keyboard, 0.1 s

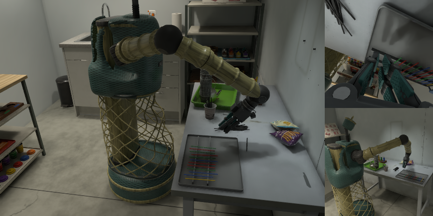R 283 678 1124, -59 80 13, -11 8 -99, 11. Base. Camera 778, -2 45 89, 100 4 0

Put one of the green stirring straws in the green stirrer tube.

> a9 f5 s15 e1 j3
